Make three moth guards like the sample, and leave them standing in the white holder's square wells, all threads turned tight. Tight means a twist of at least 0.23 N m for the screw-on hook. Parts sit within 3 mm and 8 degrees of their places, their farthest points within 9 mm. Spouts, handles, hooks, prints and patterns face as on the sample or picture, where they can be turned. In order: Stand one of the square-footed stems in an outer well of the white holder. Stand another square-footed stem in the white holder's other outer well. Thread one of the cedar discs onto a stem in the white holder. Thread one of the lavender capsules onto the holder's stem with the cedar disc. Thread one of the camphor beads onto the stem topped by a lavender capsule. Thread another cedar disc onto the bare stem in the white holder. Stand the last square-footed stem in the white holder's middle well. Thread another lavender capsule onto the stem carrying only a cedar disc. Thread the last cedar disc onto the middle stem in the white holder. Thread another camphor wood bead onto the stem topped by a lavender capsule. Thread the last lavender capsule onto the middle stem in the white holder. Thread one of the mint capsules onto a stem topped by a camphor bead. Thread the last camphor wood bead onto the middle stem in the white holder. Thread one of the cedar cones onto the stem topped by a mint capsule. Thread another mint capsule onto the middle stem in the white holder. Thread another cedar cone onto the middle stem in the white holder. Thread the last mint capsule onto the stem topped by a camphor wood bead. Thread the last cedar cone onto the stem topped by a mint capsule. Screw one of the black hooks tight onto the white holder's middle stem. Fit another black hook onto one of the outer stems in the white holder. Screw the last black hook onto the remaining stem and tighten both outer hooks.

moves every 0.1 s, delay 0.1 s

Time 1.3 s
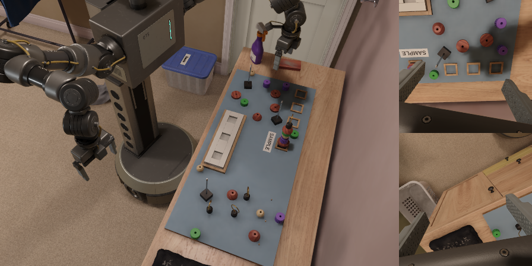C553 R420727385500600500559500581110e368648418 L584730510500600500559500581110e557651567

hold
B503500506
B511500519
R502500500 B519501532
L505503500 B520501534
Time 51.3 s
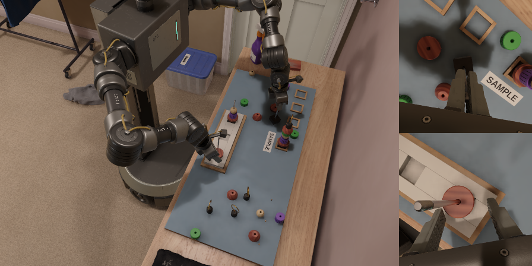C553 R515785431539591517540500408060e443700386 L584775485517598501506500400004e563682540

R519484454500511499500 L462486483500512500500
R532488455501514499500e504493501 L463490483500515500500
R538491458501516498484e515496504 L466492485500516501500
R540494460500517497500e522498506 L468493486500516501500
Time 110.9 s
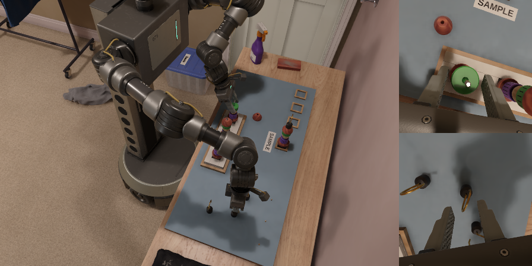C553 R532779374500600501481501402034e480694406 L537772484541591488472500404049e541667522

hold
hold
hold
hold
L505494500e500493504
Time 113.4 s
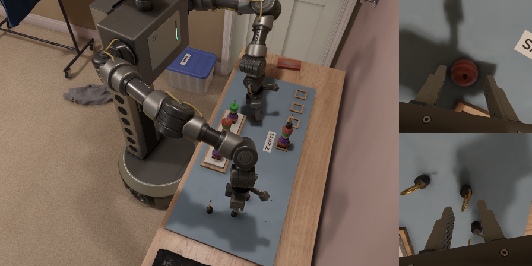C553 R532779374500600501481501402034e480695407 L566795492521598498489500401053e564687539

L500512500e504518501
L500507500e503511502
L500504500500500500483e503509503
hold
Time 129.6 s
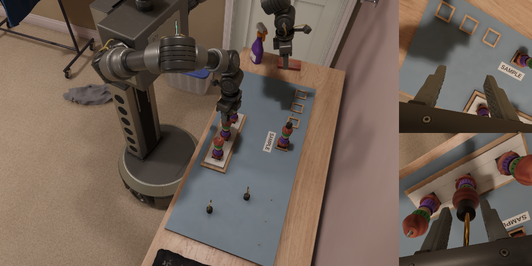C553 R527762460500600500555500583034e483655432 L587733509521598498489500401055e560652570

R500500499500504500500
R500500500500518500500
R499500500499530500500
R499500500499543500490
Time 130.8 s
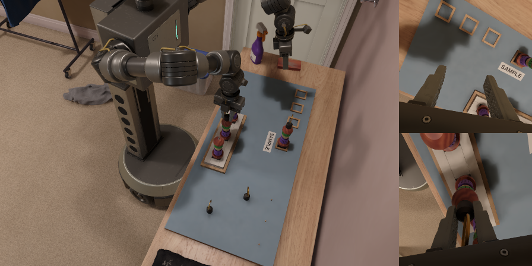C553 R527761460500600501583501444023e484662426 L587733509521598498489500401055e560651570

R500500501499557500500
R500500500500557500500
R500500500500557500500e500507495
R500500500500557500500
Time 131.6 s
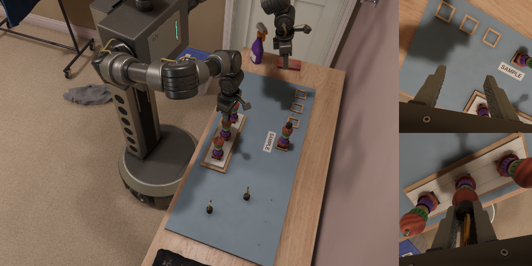C553 R527762460500600500429500430023e485670421 L587733509521598498489500401055e560652570

R500500500499557499500
R500500500499557500500e501502500
R500500500500558500500e500496502
R500500500500557500500
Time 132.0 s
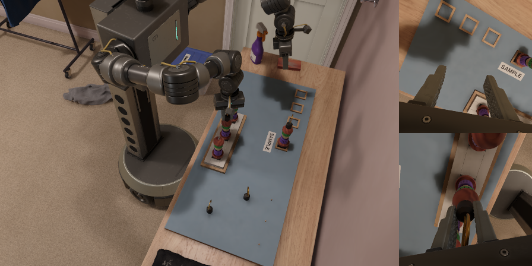C553 R527762460500600500400500505023e485671421 L587733509521598498489500401055e560651570

R500500500500558500500e501502500
R500500500500558500500e500497502
R500500500500557500500
R500500500499556500500e501504499
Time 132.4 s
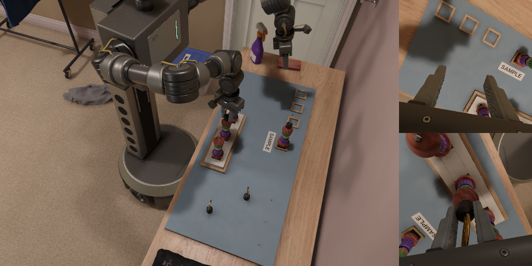C553 R527762460500600500436500577023e485671421 L587733509521598498489500401055e561651570

R500500500499557500500
R500500500500558500500e499497501
R500500499500554500500
R499500499499535500500
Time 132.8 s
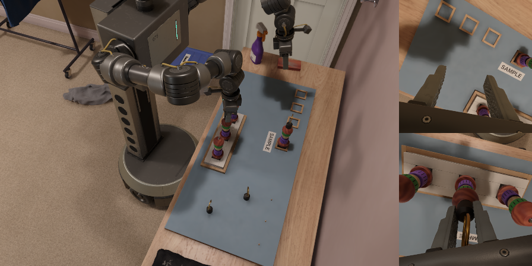C553 R527762460500600500503500600023e485672420 L587733509521598498489500401055e560652570

hold
hold
R500500499500500500500
hold
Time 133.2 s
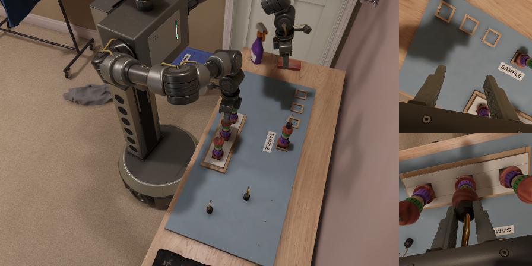C553 R527762460500600500533500594023e485672420 L587733509521598498489500401055e560652570

R500500500499499500528
R500500500499495500500
R500500500499488500500
R500500500500471500500
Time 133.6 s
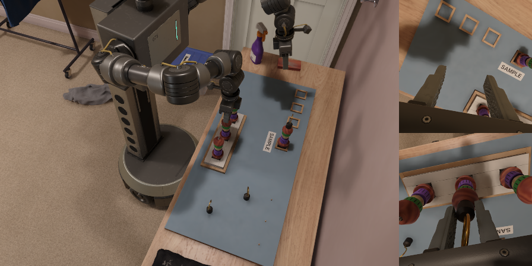C553 R527762460500600500529500596041e485672420 L587733509521598498489500401055e560652570

R500500500500455500500
R500499500500447500500
R499499501500446500500
R499500500500446500500e498491503
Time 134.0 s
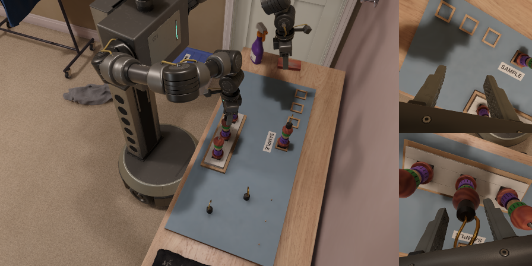C553 R527762460500600499466501594051e485670421 L587733509521598498489500401055e560652570

R500500500501445500500
R500500500500445500500
R500500500500445500500e499491505
R500500500500446500500
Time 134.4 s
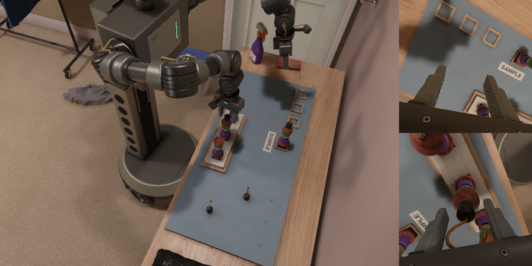C553 R527762460500600500409501542051e485667423 L587733509521598498489500401055e560651570

R500499500500445500500
R500500501500446500500
R500500500500446500500e499491506
R500500500500446500500
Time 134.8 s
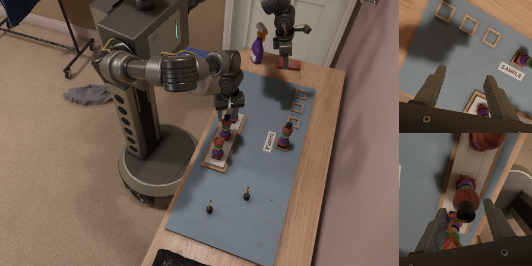C553 R527762460500600500404500474051e484664424 L587733509521598498489500401055e561651570

R500499500500445500500
R500499500500445500500e498491506
R500500500500446500500
R500500501501446500500
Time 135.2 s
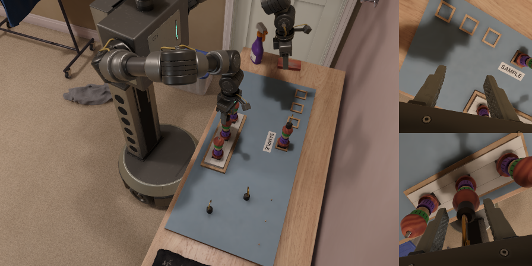C553 R527762460500600500460500408051e484660428 L587733509521598498489500401055e560652570

R500499500501446500500e499491507
R500499500500446500500
R499500500500445500500
R499500500500445500500e500500500
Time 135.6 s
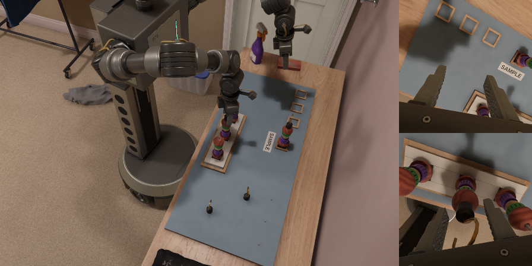C553 R527762460500600500537500407051e484656431 L587733509521598498489500401055e560651570

R500500500500446500500
R500500500500445500500
R500500500500445500500e500501499
R500500500500445500500
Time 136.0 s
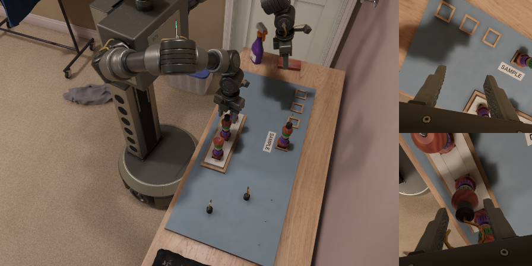C553 R527762460500600500588500452051e484656431 L587733509521598498489500401055e560651570

R500500500500446500500
R500500500500446500500e500501500
R499500500500445501500
R500500499500445501500
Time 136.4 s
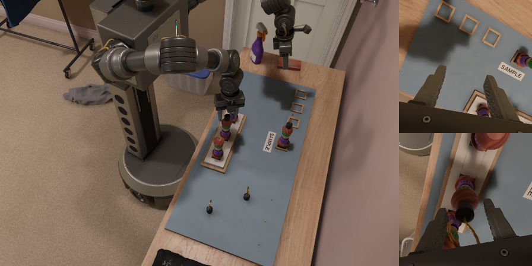C553 R527762460500600500592500538051e484656431 L587733509521598498489500401055e560652570

R500499500500448500466
R500499500500464500500
R500500501500481500500
R500500500500495500500
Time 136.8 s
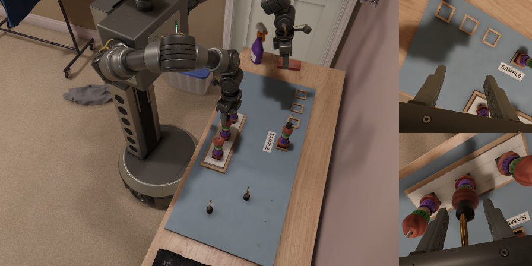C553 R527761460500600499555501584042e484654433 L587733509521598498489500401055e560652570

R499500500500504500500
R499500499500517500500
R499500500500530500500
R500500500500544500500
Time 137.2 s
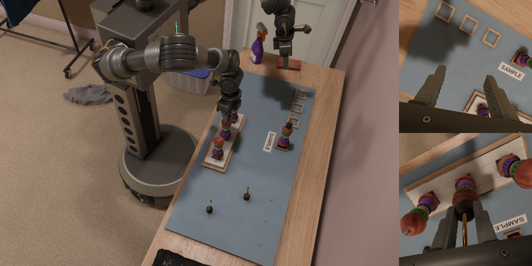C553 R527762460500600500563500577023e483656432 L587733509521598498489500401055e560652570

R500500500500553500490e501507494
R500500500500556500500
R500500500500557500500
R500500500500558500500
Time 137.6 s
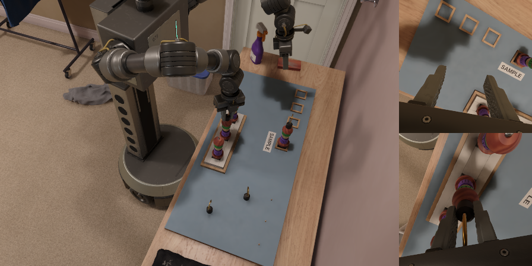C553 R527762460500600500597500523023e484658429 L587733509521598498489500401055e560652570

R500500500500557500500e501508493
R500500500500556500500
R500500500500557500500
R500500500500557500500
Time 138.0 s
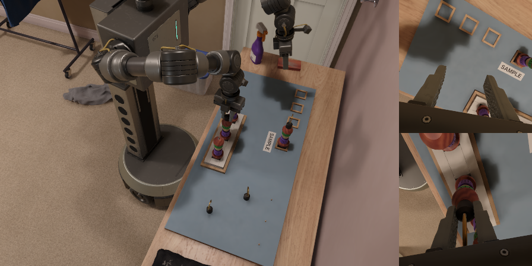C553 R527762460499600500583501444023e484662426 L587733509521598498489500401055e560651570

R500500500500557500500e500507495
R500500500499558499500
R500500501499557499500
R500500501500557500500
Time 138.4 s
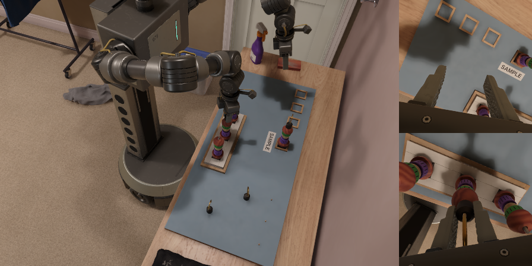C553 R527762460500600500503500400023e484666423 L587733509521598498489500401055e560652570

R500500500500557500500e501507495
R500500500500556500500
R500500500500557500500
R500500500499557500500
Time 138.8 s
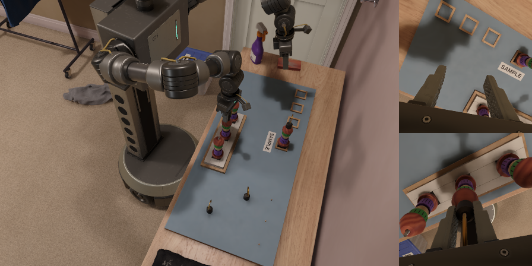C553 R527762460500600501429500430023e485670421 L587733509521598498489500401055e561651570

R500500500499557500500e501506498
R500500500499558500500e500499501
R500500499500557500500e499495502
R500500499499558500500
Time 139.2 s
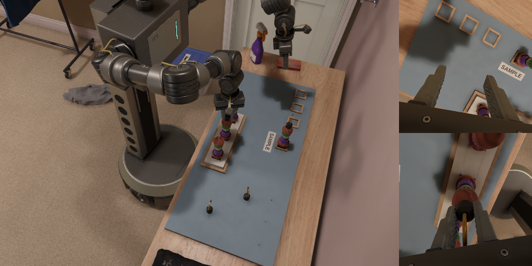C553 R527762460500600500400500494023e485671420 L587733509521598498489500401055e560652570

R500500500499558500500e501502500
R500501500499558500500e501497503
R500500500500557500500
R499500500500556500500e500503498
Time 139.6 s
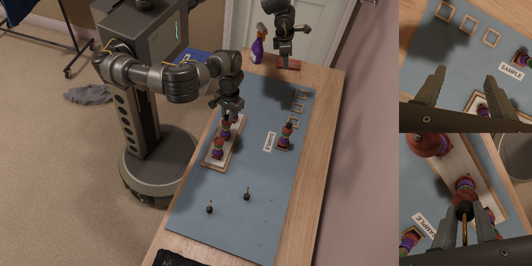C553 R527762460500600500436500577023e485671421 L587733509521598498489500401055e560651570

R499500499500558500500
R500500499500557500500e501501501
R500500500499553500500
R500500500499534500500
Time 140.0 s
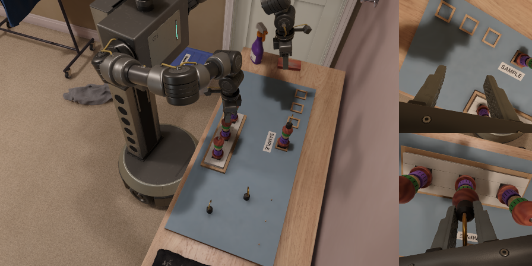C553 R527762460500600500513500599023e485672420 L587733509521598498489500401055e560651570

R500500500500513500500
hold
hold
R499500500499495500528
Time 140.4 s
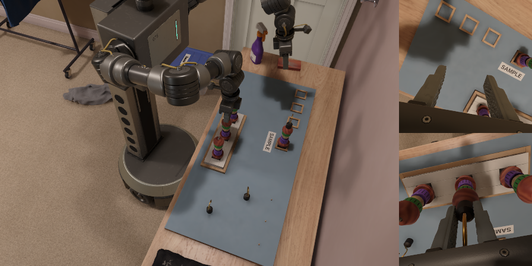C553 R527762460500600500533500594023e485673420 L587733509521598498489500401055e560651570

R499500500499488500500
R500500500500471500500
R500500500500455500500
R500500499500447500500e499491505
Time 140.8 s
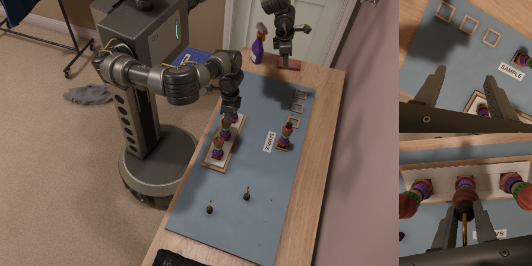C553 R527762460500600500513500599023e485672420 L587733509521598498489500401055e560651570

R500500500500445500500
R500500500500445500500
R500500500500445500500e499491505
R500500500500445500500
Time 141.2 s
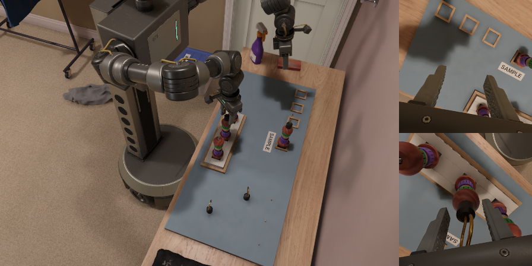C553 R527762460500600500432500574051e485668422 L587733509521598498489500401055e560652570

R500500500500445500500
R500499500500446500500
R500499500500446500500e499490505
R499500501500445500500
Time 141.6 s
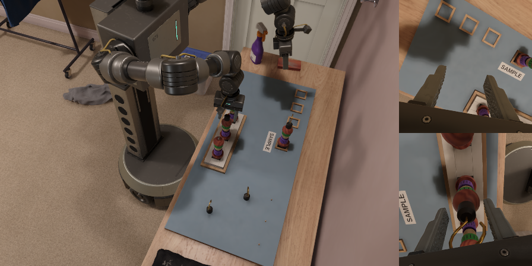C553 R527762460500600500401500514051e484666423 L587733509521598498489500401055e560652570

R499500501500445500500
R500500500500446500500e498492505
R500500500501446500500
R500500500500446500500
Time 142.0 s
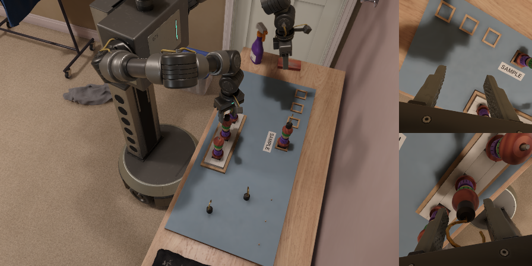C553 R527762460500600500428500431051e484662426 L587733509521598498489500401055e560652570

R500499499500446500500e499490507
R500500500501445500500
R500500500501445500500
R500500500500446500500e499491508
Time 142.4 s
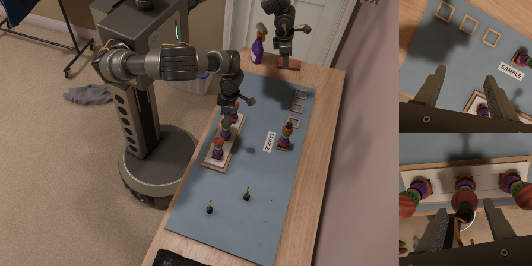C553 R527762460500600500489500401051e484659428 L587733509521598498489500401055e560651570

R500499500500445499500
R500499500500446500500e500499500
R499500500500445500500
R500501500501445500500
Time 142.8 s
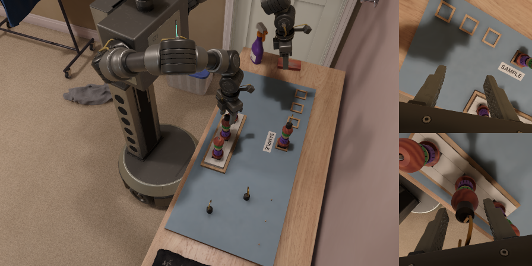C553 R527762461500600500570500428051e484657430 L587733510521598498489500401055e560651570

R500500500500445500500e500500500
R500499500500445500500
R500500500500446500500
R500500500500446500500e500501500
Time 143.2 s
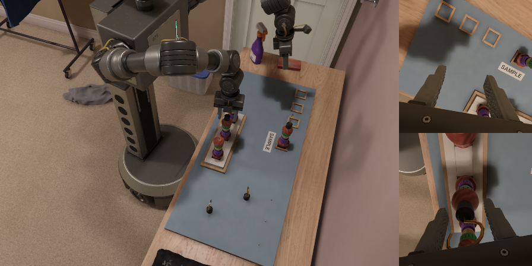C553 R527762460500600500600500491051e484657431 L587733509521598498489500401055e560651570

R499500500500446500500
R500500500500445500500
R500499500500448500465
R500500500500464501500
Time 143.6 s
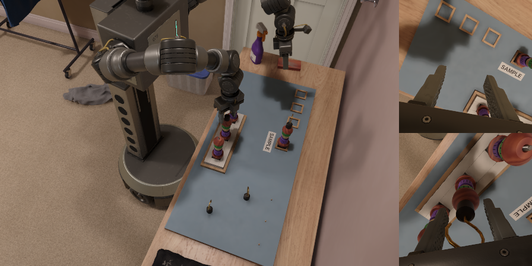C553 R527762460500600500577500564051e484656432 L587733509521598498489500401055e560652570

R500499500500480501500
R500500500500494500500
R500500500500504500500
R500500500500518500500
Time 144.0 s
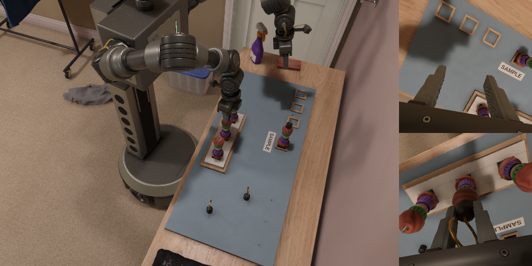C553 R527762460500600500550501587023e484655433 L587733509521598498489500401055e560652570

R499500500500531500500
R499500500500543500500
R500500500500552500490e500506493
R500500500500556500500
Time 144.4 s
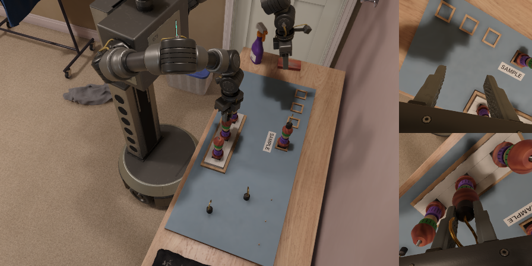C553 R527762460499600500585501552023e484657430 L587733509521598498489500401055e560652570

R500500500500558500500
R500500500500558500500
R500500500500557500500
R500500500499557500500e501507495
